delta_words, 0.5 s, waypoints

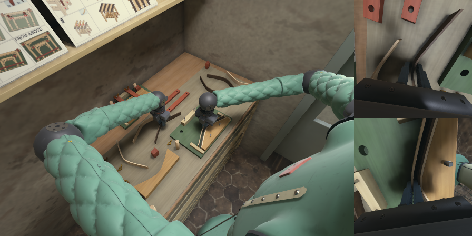R 112 863 585, -1 100 0, 77 0 -64, 4. L -135 881 629, 0 100 0, 82 0 -58, 20. Base. Camera 914, -4 80 60, 100 5 0

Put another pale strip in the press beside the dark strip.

R left 4 down 1 away 3 tipaway 0 close 4 L right 0 B500500500
